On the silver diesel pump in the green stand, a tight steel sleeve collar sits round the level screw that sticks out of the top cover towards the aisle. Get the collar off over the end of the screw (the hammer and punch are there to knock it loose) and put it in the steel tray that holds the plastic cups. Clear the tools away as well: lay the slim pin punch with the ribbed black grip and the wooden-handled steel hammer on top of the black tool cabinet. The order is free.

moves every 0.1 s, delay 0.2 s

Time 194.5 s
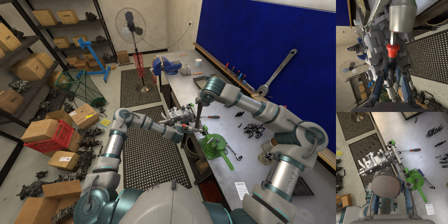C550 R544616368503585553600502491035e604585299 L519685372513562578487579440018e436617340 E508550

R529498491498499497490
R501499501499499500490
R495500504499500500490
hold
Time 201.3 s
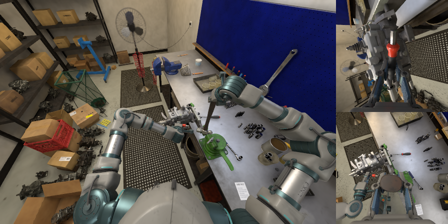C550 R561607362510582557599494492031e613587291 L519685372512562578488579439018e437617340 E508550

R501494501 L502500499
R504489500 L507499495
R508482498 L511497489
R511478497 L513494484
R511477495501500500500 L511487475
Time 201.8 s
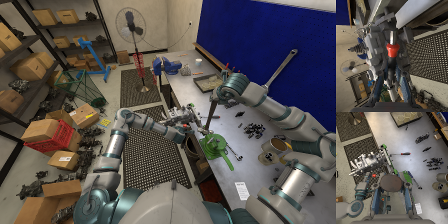C550 R563605362510582556599494492031e614586290 L521684370512562578488579439018e439617340 E508550

R509478493 L504481469499500500500
R506482489502500501500 L488481469494499501500
R502487486 L470486474490497503500e499483499
R497492485501500501500 L454493484486496505500
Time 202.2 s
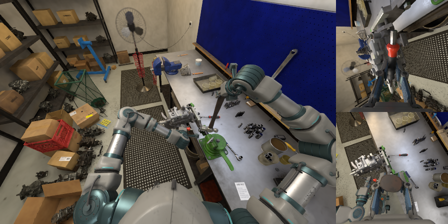C550 R568595359510581557599494492031e615583287 L525677359512563577488578438018e442615340 E508550

R495495484501500501500 L445498492483496506500
R494497485501500502500 L442500497482496506500
R494498485 L442500497482496506500
R495498484501500501500 L442501496482496507500
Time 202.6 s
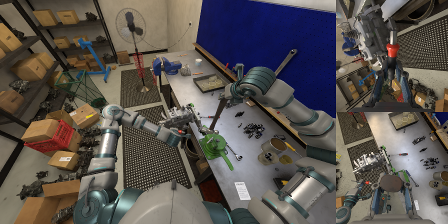C550 R568593351507580560600497492031e617583283 L506674351504578563486562423018e428610339 E508550

R497498484501500501500 L444501496483496507500
R497498487501500502500 L453500497485496506500
R498499492 L464501498488497504500e492492495
R499499498 L479502500493498502500e504493500
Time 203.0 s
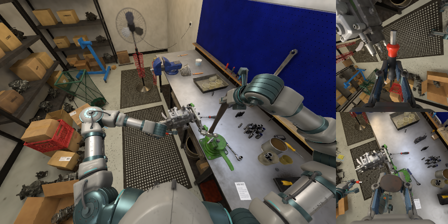C550 R567592344506579561600499492031e621584279 L483673349493590542485541410018e407607333 E508550

R499500501 Le512493504
Re513507480
hold
hold
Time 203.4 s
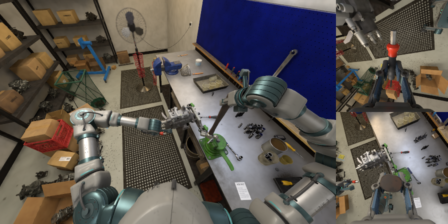C550 R567592342505579561600500492031e622583278 L477673348490593534486533407018e400606330 E508550

hold
L498501501
hold
R497498502 L498501502
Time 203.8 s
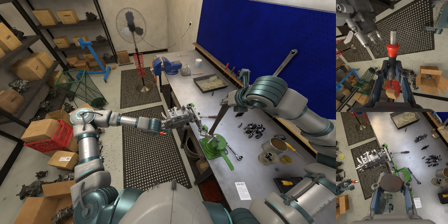C550 R567592342505579561600500492031e622583277 L477673348490593534486533407018e400606330 E508550

hold
hold
hold
B498499499
B494496494
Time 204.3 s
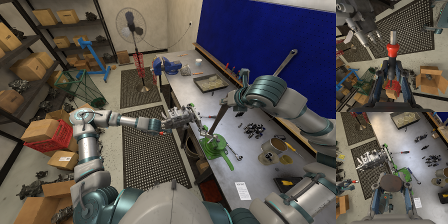C550 R567592342505579561600500492031e622583278 L476673348490593534486533407018e400606330 E508550

B487491487
B479486480
L502499497500500501500 B472482474
B466478467
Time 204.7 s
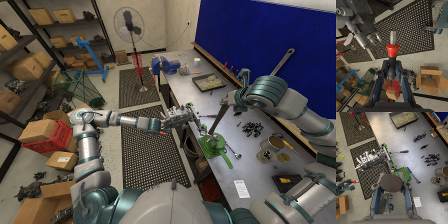C550 R567592342505579561600500492031e624583275 L477673347490594534486532406018e402606328 E508550

L503500498 B460474461
B454472456
B449470452
B445468448
